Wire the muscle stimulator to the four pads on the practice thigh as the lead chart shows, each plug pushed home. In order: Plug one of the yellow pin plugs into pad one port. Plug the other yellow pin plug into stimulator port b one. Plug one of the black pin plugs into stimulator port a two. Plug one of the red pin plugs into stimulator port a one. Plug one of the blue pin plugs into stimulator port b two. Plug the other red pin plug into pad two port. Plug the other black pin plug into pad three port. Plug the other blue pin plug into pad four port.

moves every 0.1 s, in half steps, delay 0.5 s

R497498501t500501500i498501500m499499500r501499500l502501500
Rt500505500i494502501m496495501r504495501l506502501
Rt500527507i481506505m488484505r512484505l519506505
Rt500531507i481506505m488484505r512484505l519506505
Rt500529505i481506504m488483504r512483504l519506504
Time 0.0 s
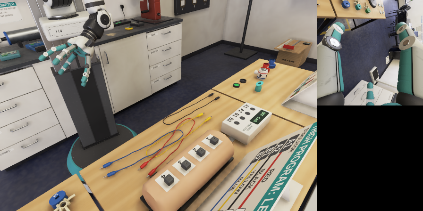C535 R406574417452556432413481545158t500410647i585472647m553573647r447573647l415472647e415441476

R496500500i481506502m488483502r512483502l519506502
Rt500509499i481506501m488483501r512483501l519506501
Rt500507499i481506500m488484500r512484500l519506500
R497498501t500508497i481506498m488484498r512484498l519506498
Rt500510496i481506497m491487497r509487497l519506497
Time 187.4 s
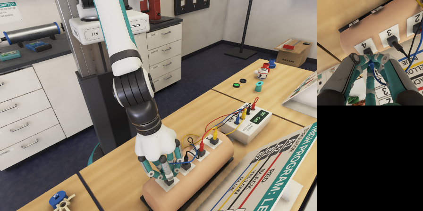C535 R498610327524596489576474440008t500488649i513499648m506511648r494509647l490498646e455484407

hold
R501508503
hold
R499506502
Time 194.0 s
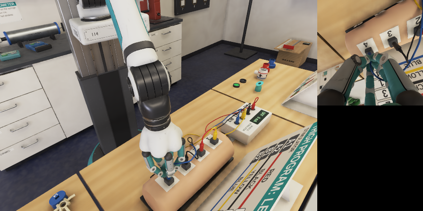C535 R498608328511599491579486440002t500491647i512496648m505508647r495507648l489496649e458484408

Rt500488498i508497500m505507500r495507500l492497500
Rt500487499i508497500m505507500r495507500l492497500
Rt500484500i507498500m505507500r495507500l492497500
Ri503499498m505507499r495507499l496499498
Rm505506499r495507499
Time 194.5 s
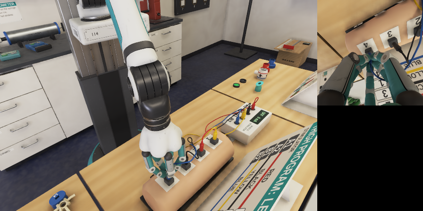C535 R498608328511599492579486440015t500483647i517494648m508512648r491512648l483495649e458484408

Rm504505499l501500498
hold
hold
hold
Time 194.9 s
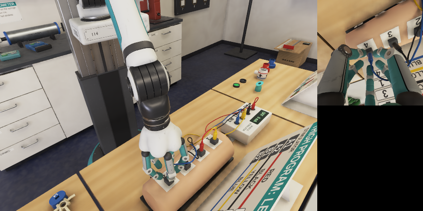C535 R498608328511599492579486440037t500467646i525492648m514519648r486519648l475492649e458484408

R497476503
R497454503
R494432504
R492422508
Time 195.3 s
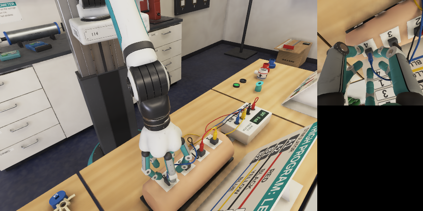C535 R498608328511599491579486440049t500463647i525492646m518524646r482525647l475492647e458484409

R491408509498500499500
R492402514495500498500
R490402522491500496500
R488410527491500496500
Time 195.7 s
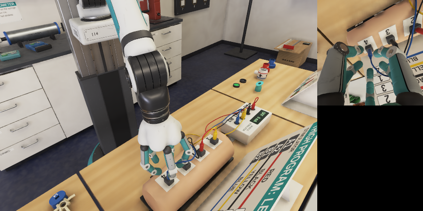C535 R497599329511599491579486440049t500463647i525492646m518525646r482525647l475492647e457478411

R488422527491500496500
R489430524493500497500
R492442518496500498500
R493456515498500499500
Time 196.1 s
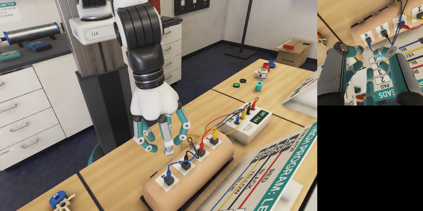C535 R496578331513598487578482441050t500463647i525492646m518525647r482525647l475492647e453462419

R496478509
hold
hold
R497498501
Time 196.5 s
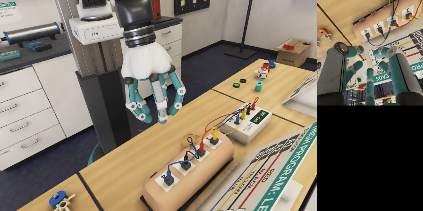C535 R494562337515597481578476442050t500463647i525492646m518525647r482525647l475492647e449450429

hold
hold
R495496502
hold
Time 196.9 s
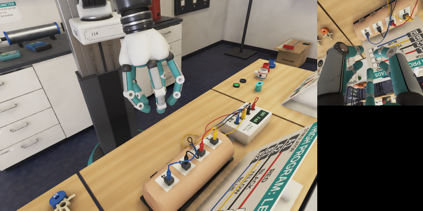C535 R494560337515597481578476442050t500463647i525492646m518525647r482525647l475492647e449449431

R497498501
hold
hold
hold
hold
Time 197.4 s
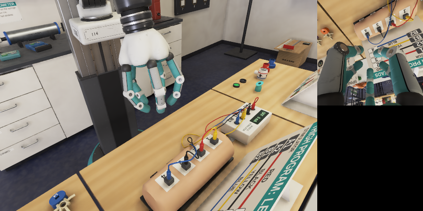C535 R493560337515597481578476442050t500463647i525492646m518525647r482525647l475492647e448448431

hold
hold
hold
hold
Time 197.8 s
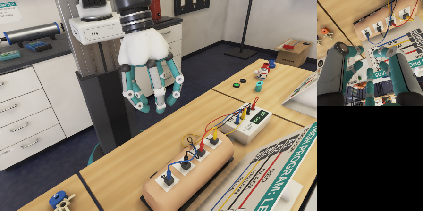C535 R493560337515597481578476442050t500463647i525492646m518525647r482525647l475492647e449448431

hold
hold
hold
hold
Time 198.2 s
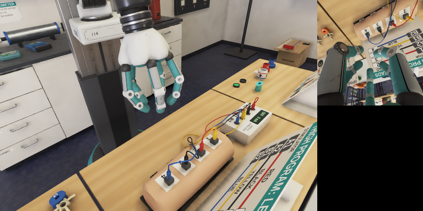C535 R493560337515597481578476442050t500463647i525492646m518525647r482525647l475492647e449448431

done
